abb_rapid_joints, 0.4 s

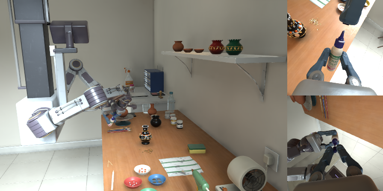R joints 118 11 71 82 28 -50 -8, 376 88 216, -27 65 -71, 27 -66 -70, 8. L joints 159 33 0 132 -15 -17 -77, 353 145 159, 26 -66 -71, -93 -37 0, 24. Torso joints 362. Base. Camera 302 -1251 611, 18 96 -21, 98 -18 -1
T_ROB_R: MoveAbsJ [117.6,10.7,70.7,82.0,27.7,-49.8,-7.8], vmax, fine, tool0;
T_ROB_R: g_MoveTo 7.6;
T_ROB_L: MoveAbsJ [159.3,32.7,0.0,131.6,-14.9,-17.1,-77.4], vmax, fine, tool0;
T_ROB_L: g_MoveTo 23.7;
Set_torso [361.6];
Set_base [0.0,0.0,0.0];

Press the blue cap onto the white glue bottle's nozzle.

T_ROB_R: MoveAbsJ [116.6,9.7,70.8,82.3,27.3,-48.1,-7.4], vmax, fine, tool0;
T_ROB_R: g_MoveTo 0.0;
T_ROB_L: g_MoveTo 13.7;
Set_base [0.0,0.2,0.0];
